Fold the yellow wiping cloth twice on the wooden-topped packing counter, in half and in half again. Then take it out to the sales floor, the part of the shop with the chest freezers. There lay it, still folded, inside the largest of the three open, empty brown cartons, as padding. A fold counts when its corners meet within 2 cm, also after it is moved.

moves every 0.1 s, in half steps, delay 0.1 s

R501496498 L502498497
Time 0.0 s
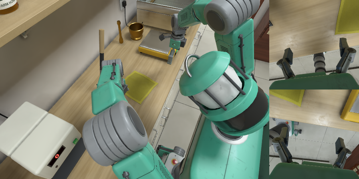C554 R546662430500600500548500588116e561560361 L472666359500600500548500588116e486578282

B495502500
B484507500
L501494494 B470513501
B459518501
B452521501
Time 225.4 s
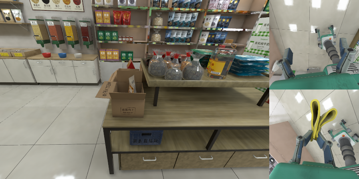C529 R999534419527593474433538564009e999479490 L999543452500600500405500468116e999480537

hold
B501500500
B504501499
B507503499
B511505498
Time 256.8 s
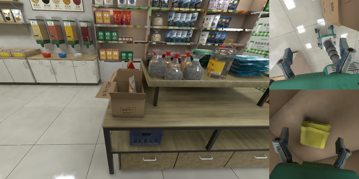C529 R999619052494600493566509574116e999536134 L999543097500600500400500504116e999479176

R513492499504498495460
R515492498504498495460
R514490496504500495460
R516490495504500495460
R516494495505500497460
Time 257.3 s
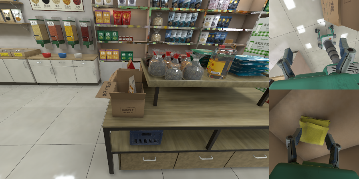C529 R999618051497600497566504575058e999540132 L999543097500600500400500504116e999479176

R514500496505500497467
R512510500
R507516500e505536497
R504520502
R498522504
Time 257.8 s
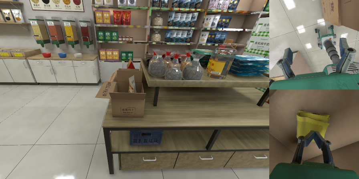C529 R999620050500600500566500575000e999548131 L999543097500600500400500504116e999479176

R495522503
R492518502
R487512501
R482502501
R482498501
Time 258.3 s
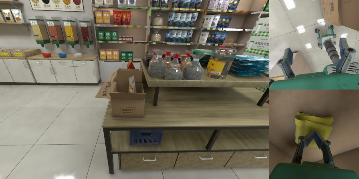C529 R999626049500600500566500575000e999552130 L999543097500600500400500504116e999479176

R482496501
R482498501
R482498501
R483498503
R481496504
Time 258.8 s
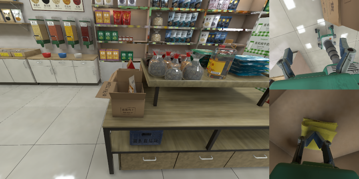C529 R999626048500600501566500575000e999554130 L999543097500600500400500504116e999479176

R481496504
R480496502
R482494501
R485490502
R491484505
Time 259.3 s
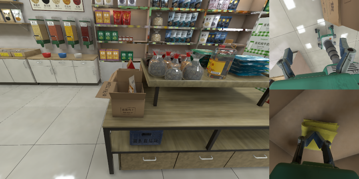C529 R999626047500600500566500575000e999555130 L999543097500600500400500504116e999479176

R494478506
R500470507
R503464510500500500519
R509460520
R510458533500500500540
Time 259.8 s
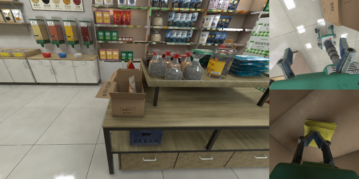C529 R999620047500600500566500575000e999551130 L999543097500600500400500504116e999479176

R508464551500500500540
R510472561500500500540e462428526
R510480557500500500540
R507486544500500500540
R502492524502500499536
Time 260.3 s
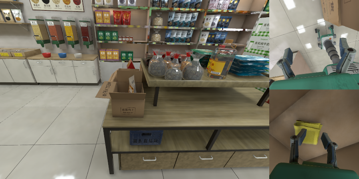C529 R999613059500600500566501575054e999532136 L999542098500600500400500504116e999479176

R501496509
hold
hold
R504498500500488500500
R506500499498476501505
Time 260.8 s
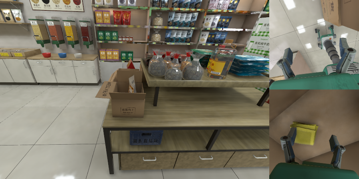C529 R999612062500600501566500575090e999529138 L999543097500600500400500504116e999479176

R509504495498462501500
R510504494499452498503
R510506494499448498500
R509506492498450501504
R509506492498450501500
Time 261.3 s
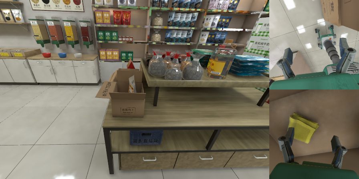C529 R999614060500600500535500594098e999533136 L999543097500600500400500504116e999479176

R512504493500448500503
R512504493500448500500
R510506494498448501503
R510506494497448499500e516520491
R510504494497450499503
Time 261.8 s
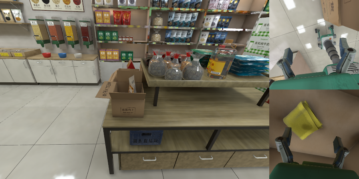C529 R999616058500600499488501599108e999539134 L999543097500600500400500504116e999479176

R512504493500450500500
R510504494500448500503
R509506492498448501500
R510506494498450501500
R510504497500458500500
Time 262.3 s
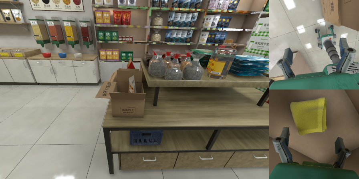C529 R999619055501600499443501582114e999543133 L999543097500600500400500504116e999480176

R508502498499470498500
R503498498497484499500
R501496502
hold
hold
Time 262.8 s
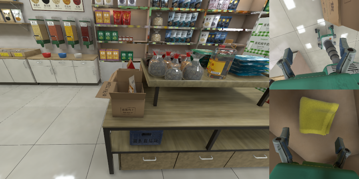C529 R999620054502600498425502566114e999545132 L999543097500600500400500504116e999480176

R499508503
R500522504
R500532507503500501500
R501534506
R500530504
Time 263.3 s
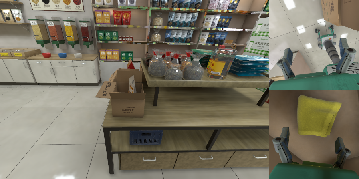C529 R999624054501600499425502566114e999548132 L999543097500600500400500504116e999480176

R499524503
R499522503
R500520504500500500494
R499512505
R497504506500500500488
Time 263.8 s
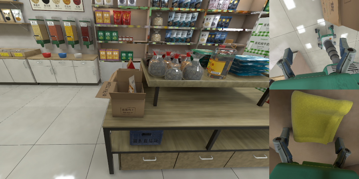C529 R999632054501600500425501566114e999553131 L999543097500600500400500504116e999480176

R497498506
R497498506497500499492
R495496507
R497498506499500498497
R496498505
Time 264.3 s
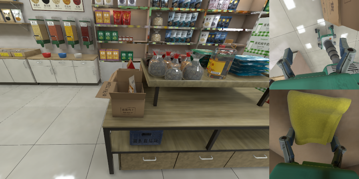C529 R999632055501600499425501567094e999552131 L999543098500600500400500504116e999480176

R498498504
hold
hold
hold
hold
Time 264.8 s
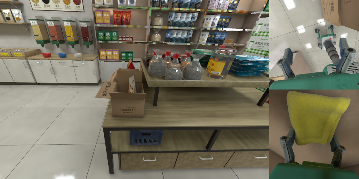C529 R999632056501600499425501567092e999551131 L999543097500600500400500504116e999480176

hold
hold
hold
hold
hold
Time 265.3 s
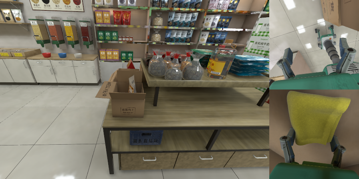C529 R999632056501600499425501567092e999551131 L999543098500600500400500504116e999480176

hold
hold
hold
hold
hold
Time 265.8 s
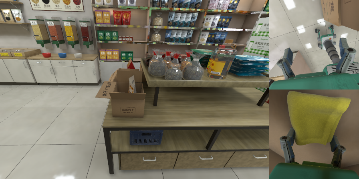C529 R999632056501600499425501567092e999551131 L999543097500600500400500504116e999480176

hold
hold
hold
hold
hold
